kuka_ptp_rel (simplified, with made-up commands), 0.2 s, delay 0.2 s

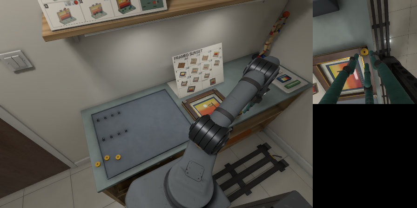R joints 54 19 61 65 -17 64 149, 299 -584 79, 1 0 -100, -85 -52 0, 41. Torso joints 754. Base. Head -26 50. Camera 9 135 823, 58 -28 -77, -43 -90 0

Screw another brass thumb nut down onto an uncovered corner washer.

PTP_REL {A1 -4.56, A2 3.55, A3 -6.08, A4 14.12, A5 2.82, A6 -9.58, A7 -2.44}
GRIP(40.8)
